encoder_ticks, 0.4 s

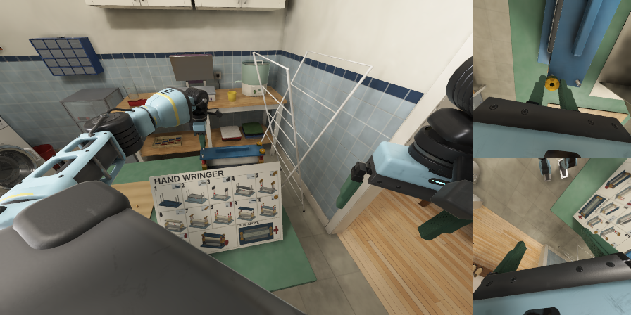R joints 102 29 -62 116 -76 115 -90, 346 -116 1193, 0 0 -100, 0 100 0, 110. L joints 96 44 -83 52 -96 91 -49, 580 456 1017, -1 2 -100, -84 -55 0, 26. Torso joints 504. Base. Head 27 40. Camera 107 39 1439, 68 35 -64, 45 -89 0
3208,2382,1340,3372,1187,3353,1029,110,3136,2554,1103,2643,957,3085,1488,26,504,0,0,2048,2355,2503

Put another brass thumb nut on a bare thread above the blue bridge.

3208,2382,1340,3372,1187,3353,1029,110,3126,2553,1103,2641,956,3074,1487,16,504,0,0,2048,2355,2502
